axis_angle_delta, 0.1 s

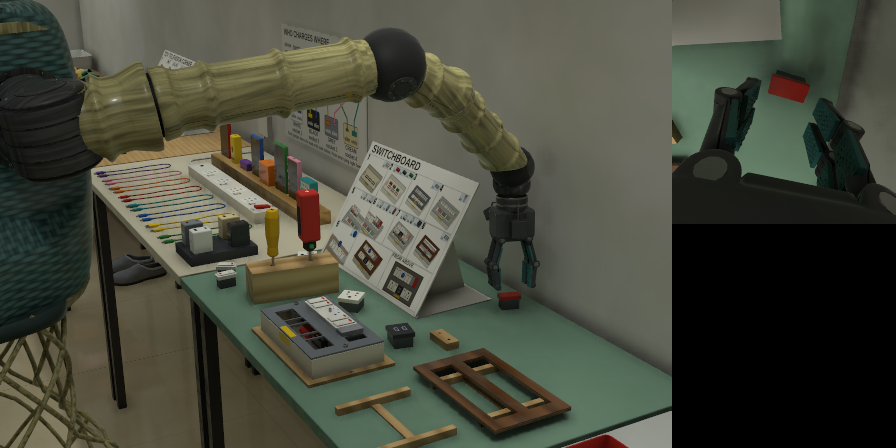R 941 -353 71, -6 -11 -99, 86 -51 0, 59. Base. Camera -431 -1472 789, 60 73 -32, 77 -64 -2

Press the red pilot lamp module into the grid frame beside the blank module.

position: 0.0 -0.1 -2.0
base: 0.0 0.0 0.0
